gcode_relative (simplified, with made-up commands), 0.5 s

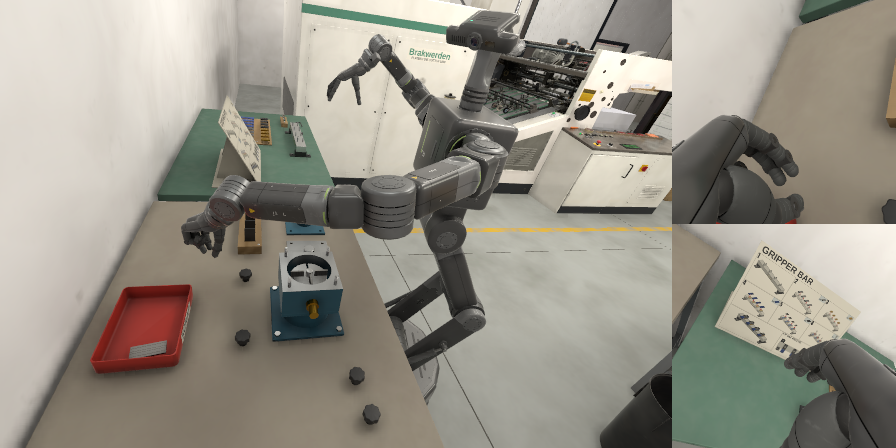R 333 -385 365, 0 0 -100, 100 0 0, 96, tips 15 -12 123, 21 106 124, 4 106 125, -13 107 122, -28 104 102. L 631 319 118, 1 0 -100, -84 54 -1, 15, tips 15 -32 125, 24 -62 126, 6 -61 125, -10 -40 66, -21 -39 60. Base. Camera 373 945 641, -5 -84 -54, -99 -2 13

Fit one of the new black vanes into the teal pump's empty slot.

T1 G91 G1 X0.0 Y-0.3 Z-0.1
T2 G91 G1 X-40.1 Y-130.2 Z-0.3 A0.2 B0.1 C-34.5 S14.8
